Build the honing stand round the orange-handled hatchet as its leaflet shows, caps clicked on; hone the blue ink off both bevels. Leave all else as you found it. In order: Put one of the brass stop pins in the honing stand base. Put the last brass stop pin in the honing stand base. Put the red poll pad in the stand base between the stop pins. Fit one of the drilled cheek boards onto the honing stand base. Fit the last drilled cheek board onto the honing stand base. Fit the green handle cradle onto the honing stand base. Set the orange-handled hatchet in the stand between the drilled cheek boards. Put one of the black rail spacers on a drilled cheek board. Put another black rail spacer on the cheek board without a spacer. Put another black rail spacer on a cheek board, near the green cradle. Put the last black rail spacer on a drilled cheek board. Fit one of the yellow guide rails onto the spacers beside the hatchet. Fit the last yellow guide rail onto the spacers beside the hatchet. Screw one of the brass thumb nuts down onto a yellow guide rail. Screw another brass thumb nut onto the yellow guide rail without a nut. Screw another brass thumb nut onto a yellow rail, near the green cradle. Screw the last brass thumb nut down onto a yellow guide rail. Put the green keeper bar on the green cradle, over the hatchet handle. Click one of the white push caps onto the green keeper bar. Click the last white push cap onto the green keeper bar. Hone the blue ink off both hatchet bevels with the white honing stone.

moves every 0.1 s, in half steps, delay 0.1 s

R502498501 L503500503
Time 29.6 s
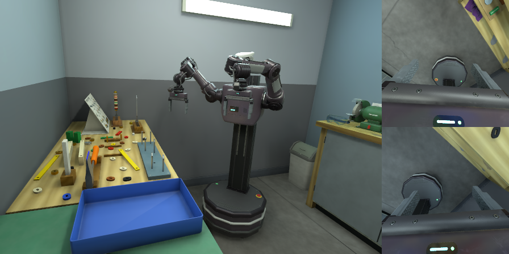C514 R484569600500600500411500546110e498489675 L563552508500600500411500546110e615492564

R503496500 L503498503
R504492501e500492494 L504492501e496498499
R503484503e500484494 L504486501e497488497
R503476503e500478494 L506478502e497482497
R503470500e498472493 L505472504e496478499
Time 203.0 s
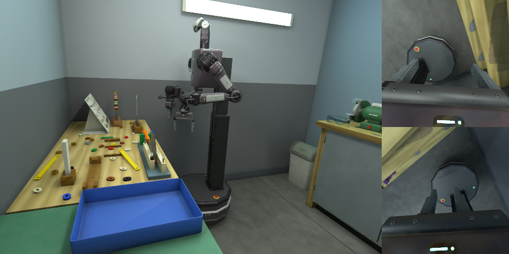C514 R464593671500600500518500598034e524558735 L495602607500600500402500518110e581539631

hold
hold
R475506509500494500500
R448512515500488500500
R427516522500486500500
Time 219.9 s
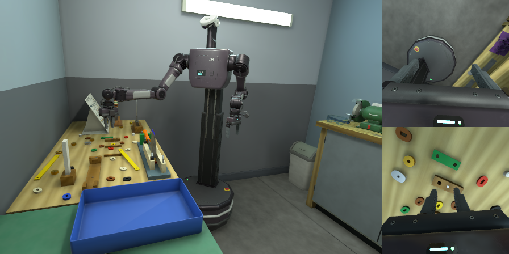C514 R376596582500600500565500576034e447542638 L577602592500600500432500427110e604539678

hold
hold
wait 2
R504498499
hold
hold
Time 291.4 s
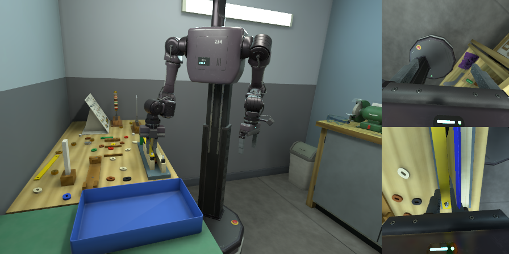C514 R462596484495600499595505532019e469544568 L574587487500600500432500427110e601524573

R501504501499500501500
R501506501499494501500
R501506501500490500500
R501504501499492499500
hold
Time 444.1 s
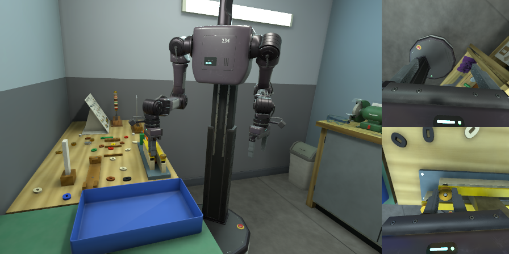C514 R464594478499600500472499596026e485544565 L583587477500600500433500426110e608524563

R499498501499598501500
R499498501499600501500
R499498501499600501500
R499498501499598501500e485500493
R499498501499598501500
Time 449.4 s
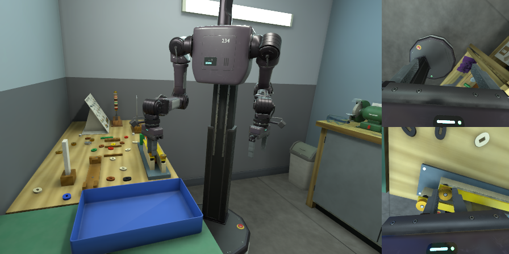C514 R464594478499600500434500575027e489544565 L583587477500600500433500426110e608524563

R500500503500594500500
R500498503499610501500
R500498503499608501500
R500498503499608501500
R500498503499610501500
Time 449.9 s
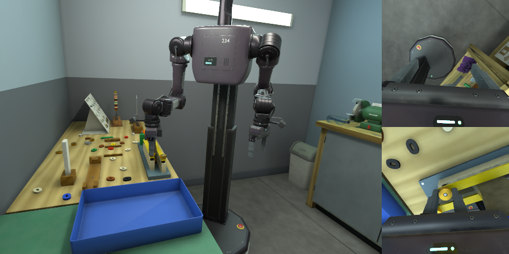C514 R464594478499600501515500599027e483544564 L583587477500600500433500426110e608524563

R499498501499610501500
R499498501499608501500
R499498501497608503500
R499498501497602503511
R499498501499562501500
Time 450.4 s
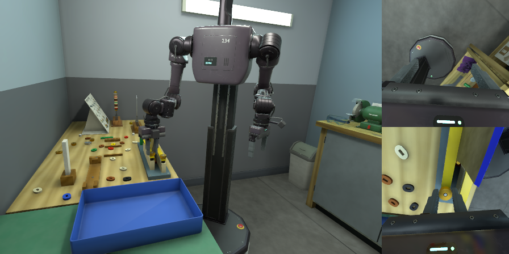C514 R464594479500600501593500537027e477543561 L583587477500600500433500426110e608524563

R499498501500512503500
R499498501500454503500
R499498501500410500500
R501500501500392500500
R501500501500390500500
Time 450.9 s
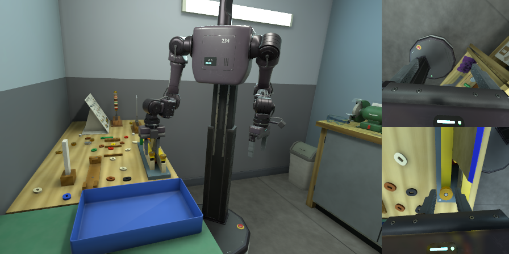C514 R464594479500600501579500561038e480544562 L583587477500600500432500426110e608524563

R501498501500392500500
R501498501500392500500
R500500500500390500500
R501500501501390499462
R501498501503392500500
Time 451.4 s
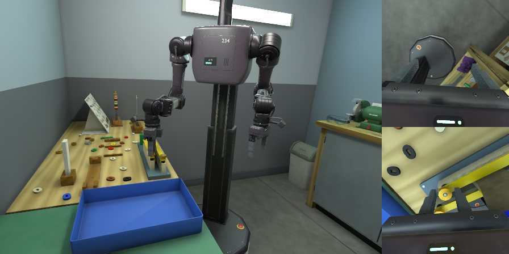C514 R464594478499600500486500599038e486544565 L583587477500600500433500426110e608524563

R501498501500400500500
R500500503500438500500
R500500503500478500500
hold
hold
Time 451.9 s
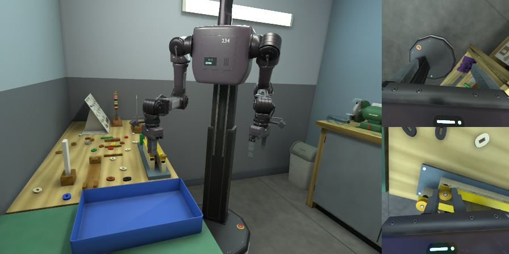C514 R464594478499600500433499574025e488544565 L583587477500600500433500426110e608524563

hold
hold
R500500503500544500500
R500500503500586500500
R500500503499598501500
R500500503499598501500
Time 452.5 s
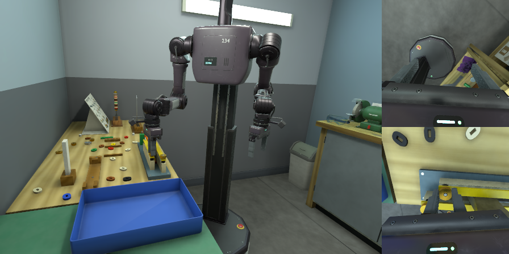C514 R464594478499600501469499595025e485544565 L583587477500600500432500426110e608524563

R500500503499600501500
R500500503499600501500
R500500503499598501500
R500500500499598501500
R500500500497598503500e486500494
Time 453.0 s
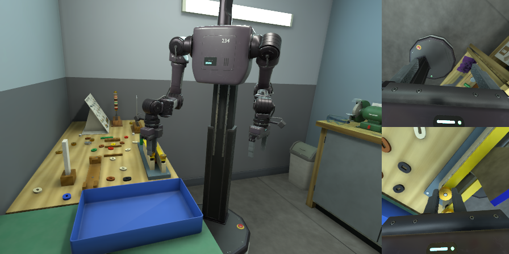C514 R464594479500600501567499575025e480544562 L583587477500600500432500426110e608524563

R500500500497592503513
R499498501497556503500
R499498501499510501500
R499498501499458501500
R501498501500418500500
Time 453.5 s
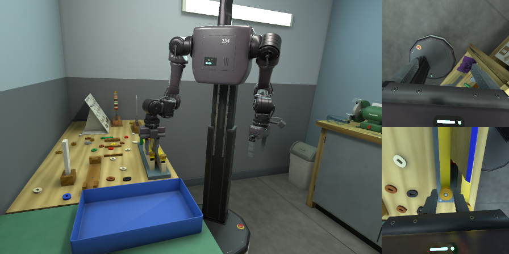C514 R464594479500600501589500545038e479544562 L583587477500600500433500426110e608524563

R501498501500404500500
R501500501500400500500
R500500500500400500500
R500500500500402500500
R501498501500402500500
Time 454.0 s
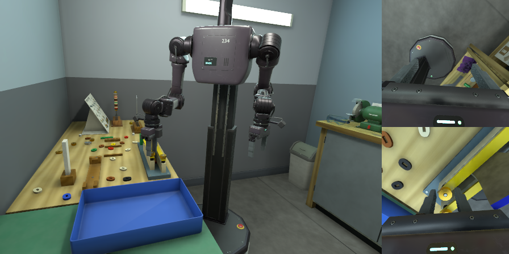C514 R463594478499600500518500598038e485544565 L583587477500600500433500426110e608524563

R501498501500400500462
R501500501501402499500
R501500501503408500500
R501498501500444500500
R500498503500482500500
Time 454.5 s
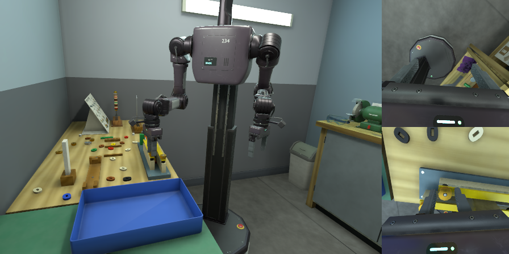C514 R464594478499600501435499576027e489544565 L583587477500600500433500426110e608524563

R500498503500498500500
hold
hold
hold
R500498503500542500500
R500498503499582501500
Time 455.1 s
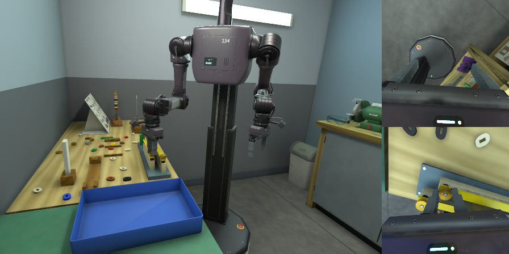C514 R464594478499600501443499582027e488544565 L583587477500600500433500426110e608524563

R500498503499596501500
R500498503499596501500
R500498503499596501500
R500498503499596501500
R500498503497596500500
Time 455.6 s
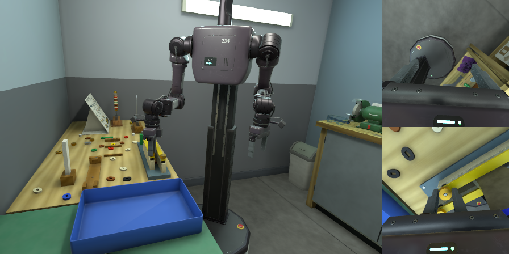C514 R464594478499600501530499595027e483544564 L583587477500600500433500426110e608524563

R499498501497590500511
R499498501499554501500
R499498501499510501500
R499498501499460501500
R499498501499418501500
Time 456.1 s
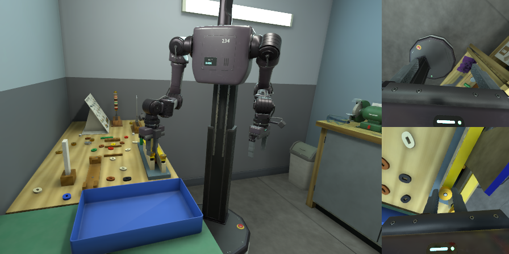C514 R463594478499600501557500582038e481544563 L583587477500600500433500426110e608524563

R501498501500402500500
R501498501500400500500
R503500500500400500500
R501500501501400499462
R501500501503400500500
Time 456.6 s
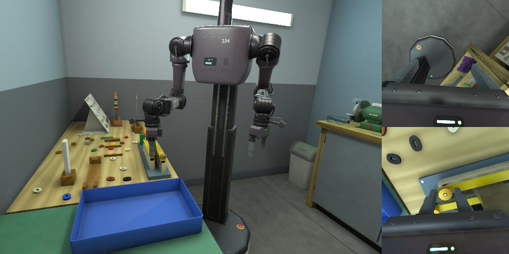C514 R464594478499600500466500594038e487544565 L583587477500600500432500426110e608524563

R501498501500408500500
R500498503500444500500
R500498503500482500500
hold
hold
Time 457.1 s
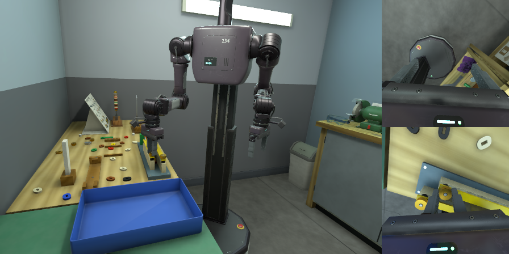C514 R464594478499600500429499570025e489544565 L583587477500600500433500426110e608524563

hold
hold
R500498503500542500500
R500498503500582500500
R500498503499596501500
R500498503499598501500
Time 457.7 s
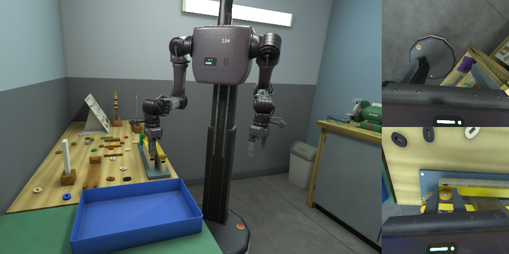C514 R464594478499600501471499596025e486544565 L583587477500600500433500426110e608524563

R500498503499598501500
R500498503499598501500
R499498501499598501500
R499498501499596501500
R501498501500484500500
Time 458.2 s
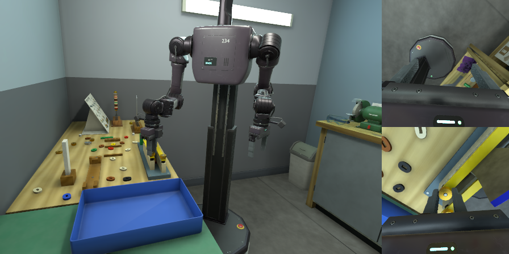C514 R464594479499600501557500582027e480544563 L583587477500600500433500426110e608524563

hold
hold
hold
hold
R501500501500510500500
R501500501500520500500
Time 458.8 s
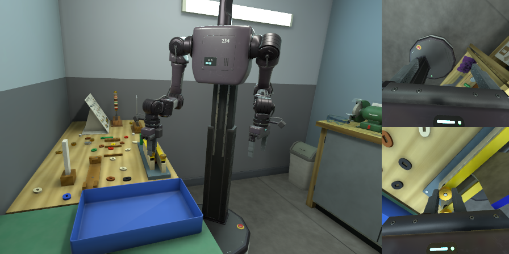C514 R464594478499600501537500593025e482544564 L583587477500600500432500426110e608524563

R500500503500532500500
R500500503500538500500
R500500503500538500500
R501500501500536500513
R501500501500530500500
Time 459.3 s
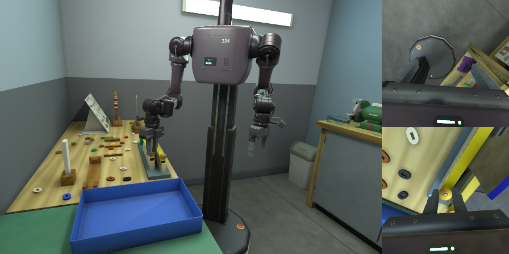C514 R464594479499600501564500576027e480544563 L583587477500600500433500426110e608524563

R501498501500522500500
R501498501500514500500
R499496501
R499480501
R496466501500500500503
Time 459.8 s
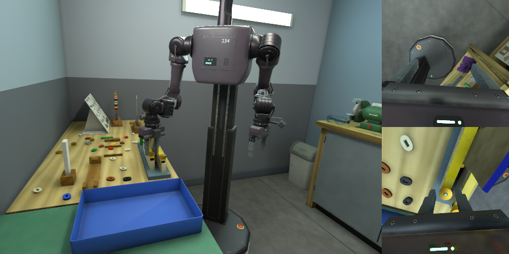C514 R464592478499600501571500571040e478544562 L583587477500600500432500426110e608524563

R480472503
R462486501
R441500499
R424506499
R414508500
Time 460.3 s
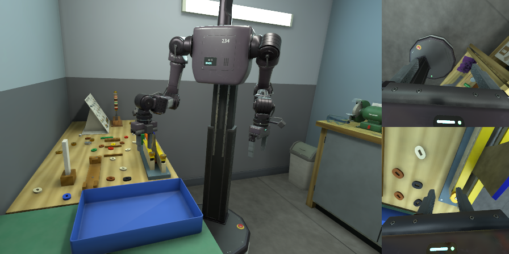C514 R448590478500600501571499571043e477544559 L583587477500600500433500426110e608524563

R408508500
R408508500
R412508499
R428506500
R452502502
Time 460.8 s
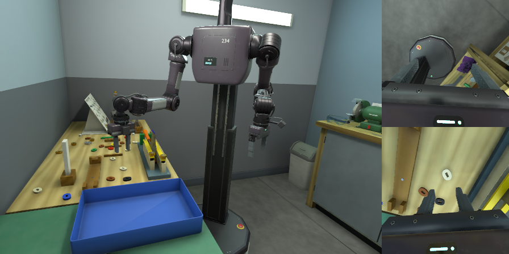C514 R427592478500600501571499571043e476543549 L583587477500600500433500426110e608524563

R476500501
hold
hold
hold
R501498501
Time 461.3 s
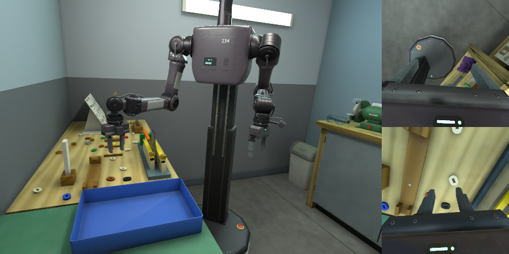C514 R424592478500600501571499571043e475543547 L583587477500600500433500426110e608524564

hold
B498497497
B492489487
B483478473
B474468460
B468460451
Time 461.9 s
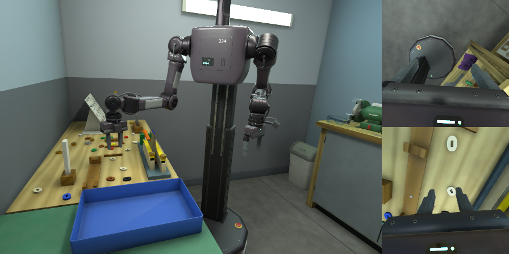C514 R411592501499600502577499564043e470543563 L569587485500600501426500433110e604523569

B464455446
B463454445
B464457447
B469463453
B476470462
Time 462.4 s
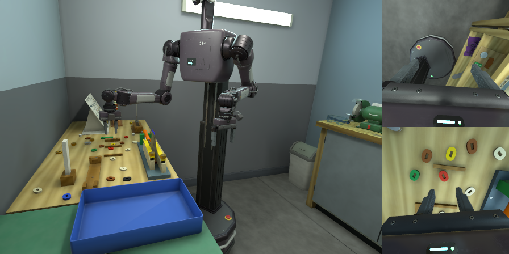C514 R391593553500600501587499549043e460543605 L544587509500600500415500448110e592524584

B484480475
B493491488
hold
hold
hold
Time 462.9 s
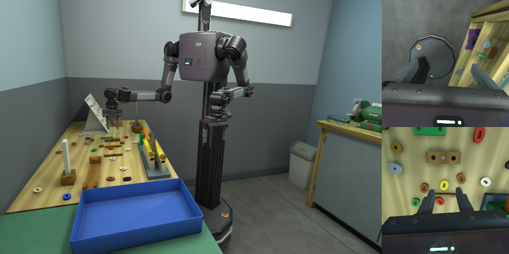C514 R388592565500600501589499545043e459543615 L539587513500600501413500452110e589524588

hold
hold
hold
hold
hold
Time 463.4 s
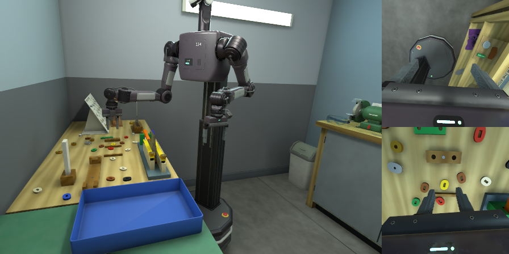C514 R388592566500600501590499545043e459543615 L538587514500600500412500452110e590524588

hold
R478504507
R454508515
R434514520500498500500
R419516521
